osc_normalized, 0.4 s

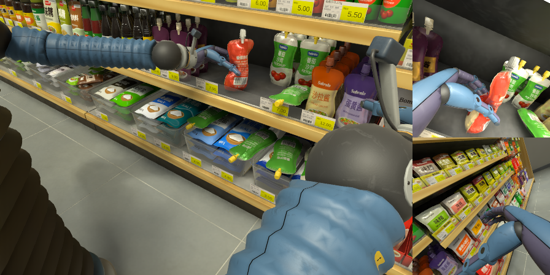R 797 -17 657, 45 86 -26, 89 -46 0, 116, tips 15 -27 139, 23 111 142, 6 111 142, -11 111 137. L 681 576 493, 89 -24 -40, -28 -96 -4, 46, tips 14 1 143, 23 -57 142, 6 -62 142, -11 -56 138. Camera 468 -317 866, 10 81 -58, 99 -13 -2

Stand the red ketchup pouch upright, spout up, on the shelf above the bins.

[0.000, 0.000, 0.000, 0.000, 0.000, 0.000, -1.00, 0.000, 0.000, 0.000, 0.000, 0.000, 0.000, 0.000, 0.000, 0.000, 0.000, 0.000, 0.000, -0.028, -0.010, -0.001, 0.000, -0.001, -0.264, 0.47, 0.000, 0.000, 0.000, 0.000, 0.000, 0.000, 0.000, 0.000, 0.000, 0.000, 0.000, 0.000]
